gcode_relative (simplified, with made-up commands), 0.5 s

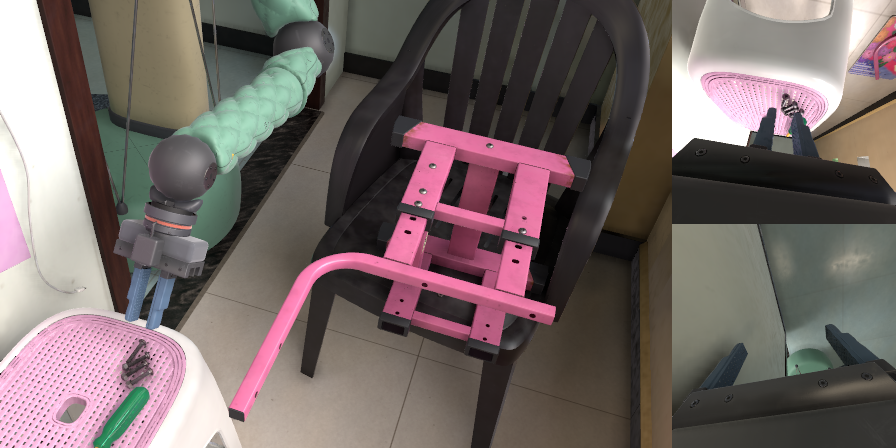R 884 70 895, 0 0 -100, 0 -100 0, 110. L 738 513 565, 62 -4 -79, 7 100 0, 23. Camera 1232 916 1277, -72 -21 -66, -32 95 5

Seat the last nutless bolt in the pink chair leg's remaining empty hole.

T1 G91 G1 X0.0 Y0.1 Z0.0
T2 G91 G1 X9.8 Y-1.8 Z-25.4 A-0.5 B0.5 C0.0 S22.5
